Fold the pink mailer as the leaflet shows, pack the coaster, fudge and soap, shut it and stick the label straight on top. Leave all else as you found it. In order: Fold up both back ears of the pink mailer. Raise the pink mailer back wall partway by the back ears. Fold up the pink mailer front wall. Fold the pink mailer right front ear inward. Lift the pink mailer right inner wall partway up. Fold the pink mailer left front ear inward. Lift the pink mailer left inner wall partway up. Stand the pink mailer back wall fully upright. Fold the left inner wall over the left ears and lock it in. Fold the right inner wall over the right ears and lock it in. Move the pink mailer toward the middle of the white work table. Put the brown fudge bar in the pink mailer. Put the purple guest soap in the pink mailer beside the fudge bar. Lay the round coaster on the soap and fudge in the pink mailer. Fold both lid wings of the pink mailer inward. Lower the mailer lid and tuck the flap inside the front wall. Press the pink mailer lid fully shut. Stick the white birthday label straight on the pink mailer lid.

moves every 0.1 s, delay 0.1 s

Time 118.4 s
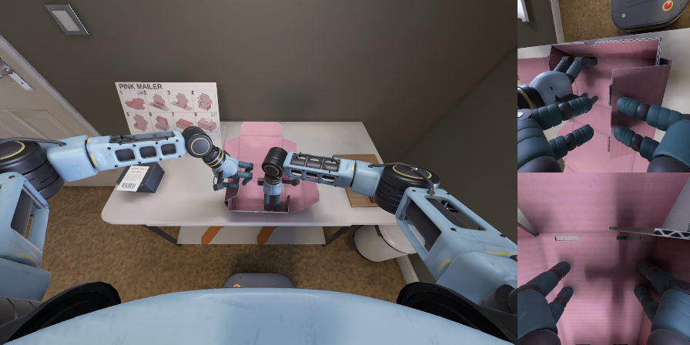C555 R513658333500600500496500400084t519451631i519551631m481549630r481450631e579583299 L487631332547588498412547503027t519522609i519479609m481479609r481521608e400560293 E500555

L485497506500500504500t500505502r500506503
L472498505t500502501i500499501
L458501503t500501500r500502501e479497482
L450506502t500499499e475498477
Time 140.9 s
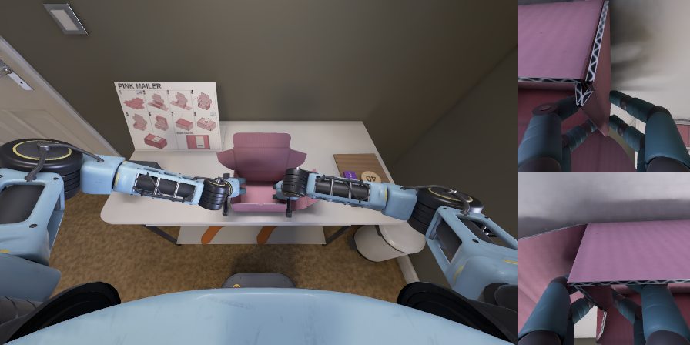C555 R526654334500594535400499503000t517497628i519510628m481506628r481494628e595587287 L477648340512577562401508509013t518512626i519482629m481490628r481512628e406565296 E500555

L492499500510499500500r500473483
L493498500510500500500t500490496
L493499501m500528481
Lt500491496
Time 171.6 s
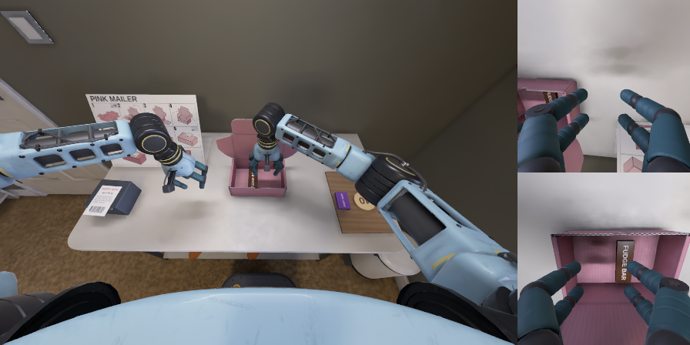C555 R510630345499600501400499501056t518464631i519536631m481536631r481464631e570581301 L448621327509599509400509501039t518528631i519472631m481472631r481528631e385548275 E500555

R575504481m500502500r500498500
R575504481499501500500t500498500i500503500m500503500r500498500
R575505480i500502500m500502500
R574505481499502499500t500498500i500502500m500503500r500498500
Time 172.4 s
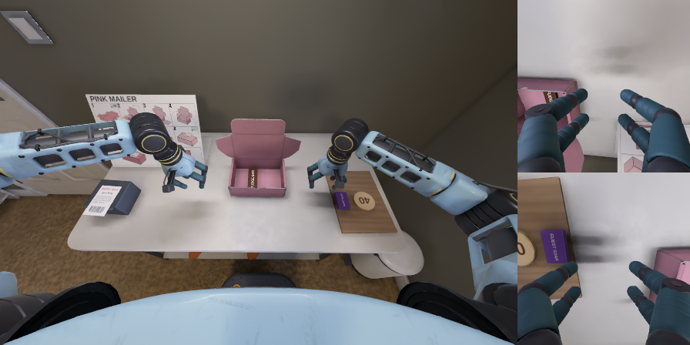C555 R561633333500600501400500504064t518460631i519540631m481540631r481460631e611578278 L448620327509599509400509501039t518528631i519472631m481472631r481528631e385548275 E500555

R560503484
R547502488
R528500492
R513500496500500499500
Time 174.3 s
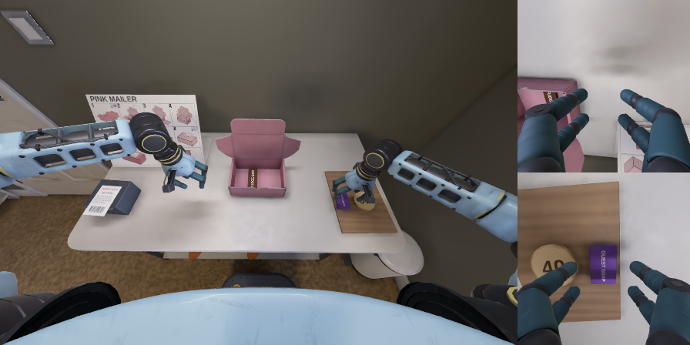C555 R583646328500600499400500504064t518460631i519540631m481541631r481459631e621573264 L448620327509599509400509501039t518528631i519472631m481472631r481528631e385548276 E500555

R499521498i500495500m500495500r500505500
R500510499t500504500i500497500m500497500r500503500
Ri500495500m500495500r500505500
Ri500498500m500498500r500502500
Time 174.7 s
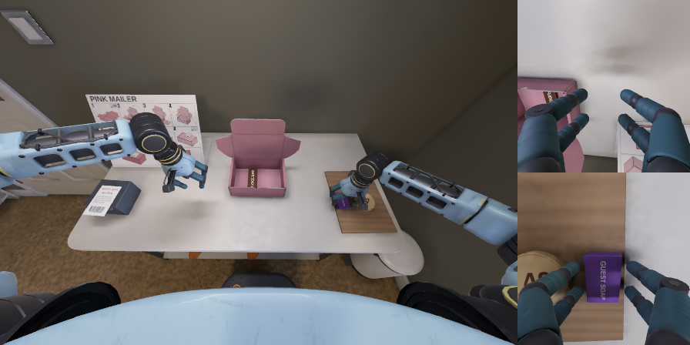C555 R582655327500600500400500503056t518464631i519536631m481536631r481464631e620577264 L448620327509599509400509501039t518528631i519472631m481472631r481528631e385548276 E500555

Rt500503499i500494499m500494499r500506499
Rt500501500i500499500m500499500r500501500
Rt500504499i500494499m500494499r500506499
Rt500504500i500498500m500498500r500502500
Rt500503500i500495500m500496500r500505500
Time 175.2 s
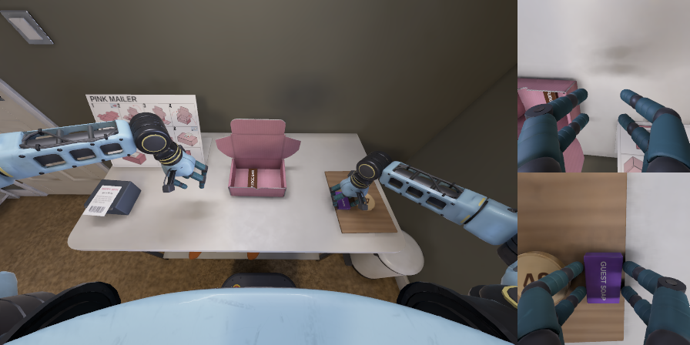C555 R583655327500600500400500503048t518467631i519531631m481531631r481469631e620577264 L448620327509599509400509501039t518528631i519472631m481472631r481528631e385548276 E500555

Rt500505500i500491499m500491499r500509499
Rt500505499i500490498m500490498r500510498
hold
Ri500492498m500492498
R499497499
R499488499e502493502
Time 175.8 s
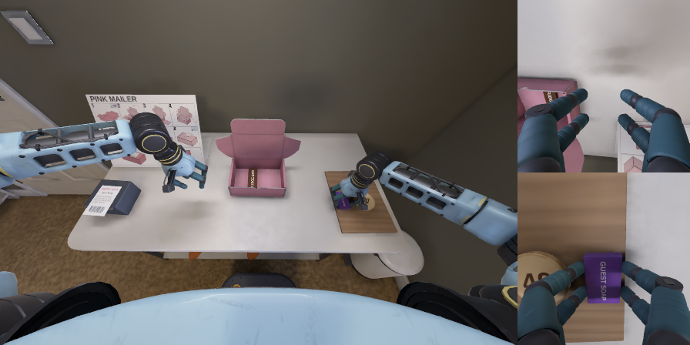C555 R583655327500600500400500503041t518471630i519528631m481528631r481471631e620577264 L448620327509599509400509501039t518528631i519472631m481472631r481528631e385548276 E500555

R500476499
R500463499
R498454500
R487449503
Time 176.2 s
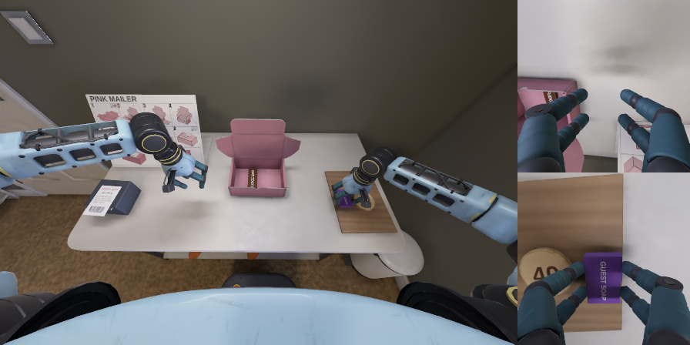C555 R583648327500600501400500503041t518471630i519528631m481528631r481471631e621573264 L448620327509599509400509501039t518528631i519472631m481472631r481528631e385548276 E500555

R473450508
R455463514
R441478518
R432491520
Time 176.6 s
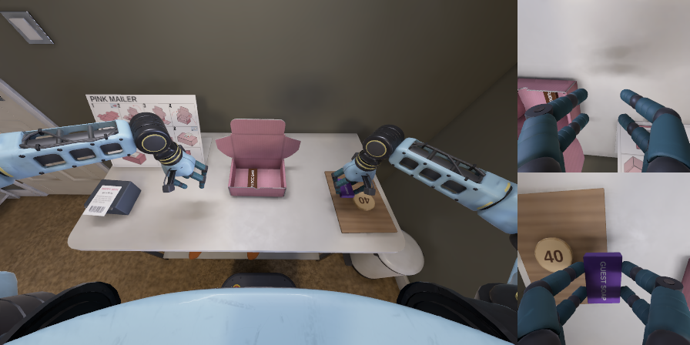C555 R575632330500600501400500503041t518471630i519528631m481528631r481471631e620571268 L448620327509599509400509501039t518528631i519472631m481472631r481528631e385548276 E500555

R430498521500499500500
R429501520
R430501520
R430501520e445507539
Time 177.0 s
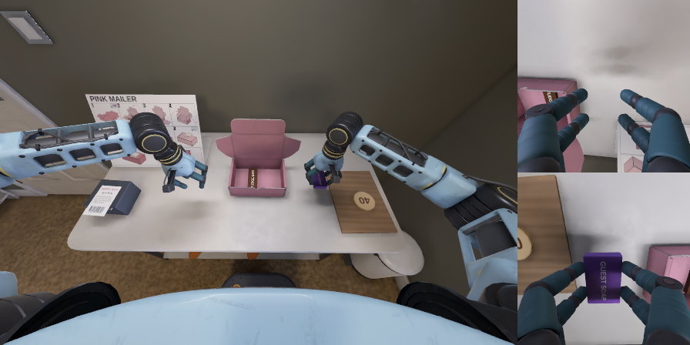C555 R551630337501600500400501502041t518471630i519528631m481528631r481471631e606579284 L448620327509599509400509501039t518528631i519472631m481472631r481528631e385548275 E500555

R430501521
R431501521501499501500
R433501520
R443501516
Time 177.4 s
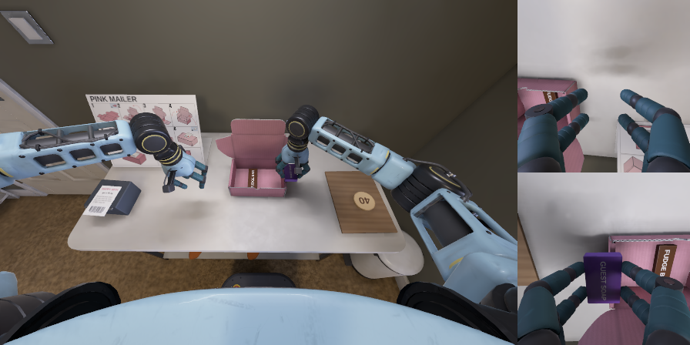C555 R527631344501600499400501502041t518471630i519528631m481528631r481471631e586581296 L448621327509599509400509501039t518528631i519472631m481472631r481528631e385548275 E500555

R456500512
R475500507
R490500503
hold
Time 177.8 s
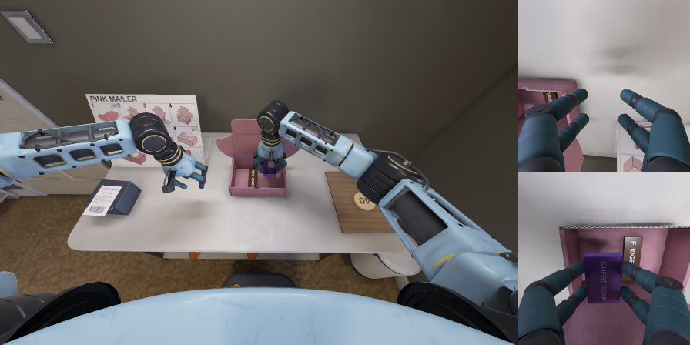C555 R510631349501600500400501501041t518471630i519528631m481528631r481471631e570580301 L448621327509599509400509501039t518528631i519472631m481472631r481528631e385548275 E500555

hold
hold
hold
hold
hold
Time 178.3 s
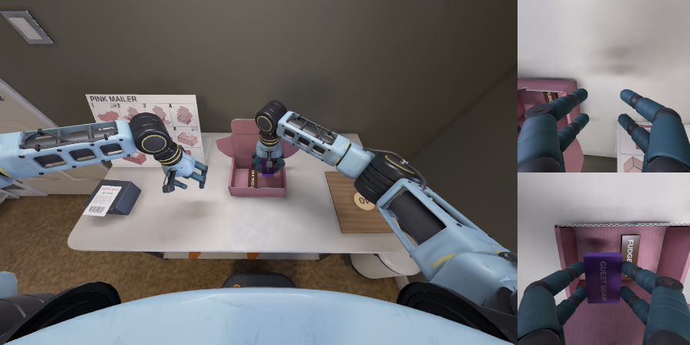C555 R509631350500600500400500501041t518471630i519528631m481528631r481471631e569580301 L448621327509599509400509501039t518528631i519472631m481472631r481528631e385548275 E500555

R502499499
hold
hold
hold
R501512500
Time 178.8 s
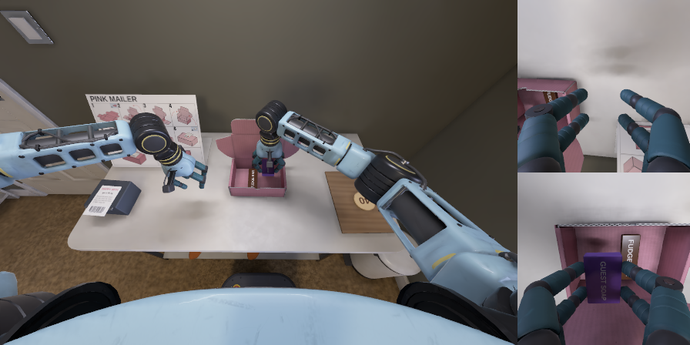C555 R509631350500600500400500501041t518471630i519528631m481528631r481471631e569580301 L448621327509599509400509501039t518528631i519472631m481472631r481528631e385548275 E500555

R501526500
R501540500
R501545500
R501542500
